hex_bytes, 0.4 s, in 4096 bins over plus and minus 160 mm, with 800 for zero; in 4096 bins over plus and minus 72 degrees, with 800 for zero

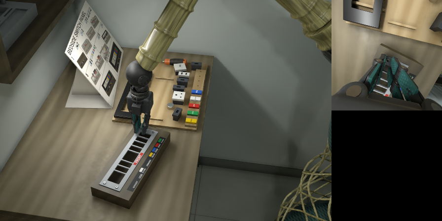R -86 1016 1089, -1 100 -1, 97 0 -24, 16. Base. Camera 1868, 0 65 76, 100 0 0

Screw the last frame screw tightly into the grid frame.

82184F8047F68012CADC3800800800
